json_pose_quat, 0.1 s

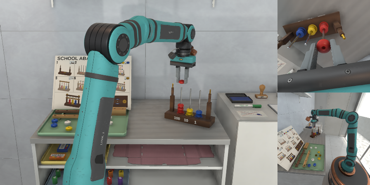R 755 -214 196, 0 0 -100, 26 97 0, 28. Camera -659 -412 599, 91 27 -31, 28 -96 0
{"arm": {"position": [0.755, -0.214, 0.196], "rotation": [0.002, -0.131, -0.991, 0.000], "gripper": 0.028}}

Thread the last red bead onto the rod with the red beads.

{"arm": {"position": [0.754, -0.213, 0.174], "gripper": 0.000}}
